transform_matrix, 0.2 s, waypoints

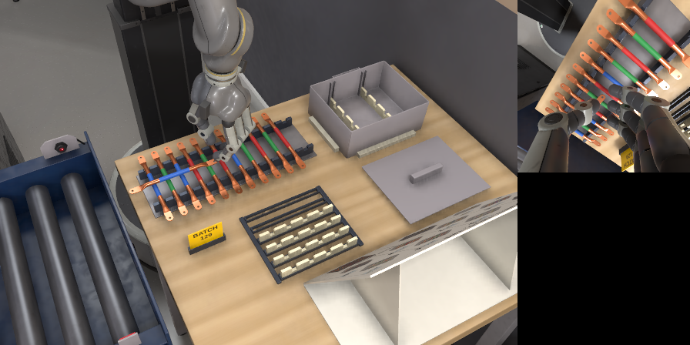R 496 -69 934, -8 -7 -99, 82 56 -11, 12, tips 0 -19 176, 30 16 178, 0 16 178, -30 17 178. Base. Camera 1222 -352 1714, -58 30 -75, 47 88 -1
matrix: -0.562 0.823 -0.085 0.496 0.827 0.558 -0.066 -0.069 -0.007 -0.107 -0.994 0.934; gripper: 0.012; thumb: 0.000 -0.019 0.176; index: 0.030 0.016 0.178; middle: 0.000 0.016 0.178; ring: -0.030 0.017 0.178
base: 0.000 0.000 0.000

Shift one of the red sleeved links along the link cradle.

matrix: -0.791 0.608 -0.065 0.497 0.612 0.787 -0.080 -0.016 0.002 -0.103 -0.995 0.934; index: 0.030 0.017 0.178; ring: -0.030 0.018 0.179
base: 0.001 0.000 0.000
